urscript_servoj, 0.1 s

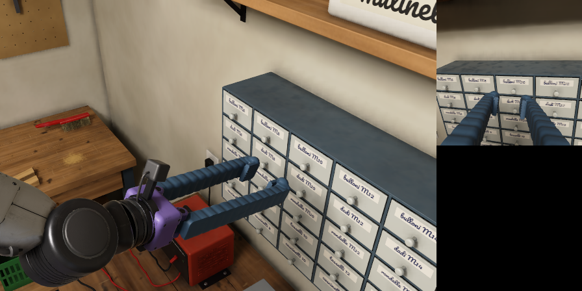R joints 25 -3 136 112 41 57, 729 -56 1564, 91 24 -34, 19 -97 -18, 46. Torso joints 378. Camera 306 -532 2069, 47 68 -56, 83 -56 0
servoj([0.4402, -0.0502, 2.3768, 1.9586, 0.7098, 0.9885])
rq_move(193)
set_torso([0.378])

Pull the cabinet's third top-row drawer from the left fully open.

servoj([0.2993, -0.0300, 2.3371, 2.1665, 0.5204, 0.9141])
